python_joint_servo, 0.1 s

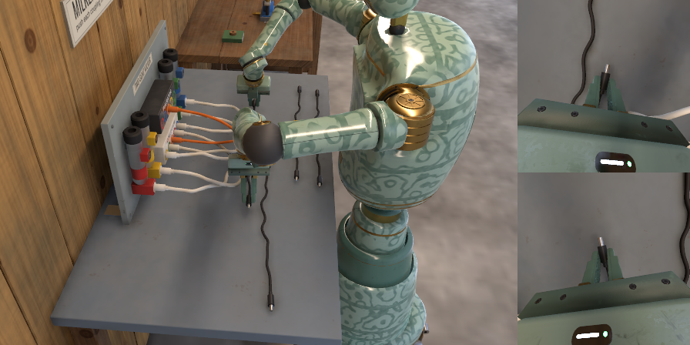R joints 104 53 -128 110 -136 92 -55, 422 -363 44, 0 -36 -93, -100 1 0, 14. L joints 95 19 -116 102 -130 103 -32, 408 135 41, -2 35 -94, 100 8 1, 14. Torso joints 352. Base. Camera 339 1166 983, 3 -77 -64, -100 -5 1
right.servo_j([1.809, 0.930, -2.227, 1.919, -2.374, 1.606, -0.961])
right.gripper.move(0.014)
left.servo_j([1.661, 0.326, -2.024, 1.787, -2.265, 1.797, -0.560])
left.gripper.move(0.014)
torso.move(0.352)
base.move(0.000, 0.000, 0.000)

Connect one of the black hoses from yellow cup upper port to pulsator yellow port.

right.servo_j([1.900, 1.008, -2.261, 2.092, -2.412, 1.695, -0.945])
right.gripper.move(0.000)
left.servo_j([1.712, 0.356, -2.012, 1.949, -2.253, 1.848, -0.493])
left.gripper.move(0.000)
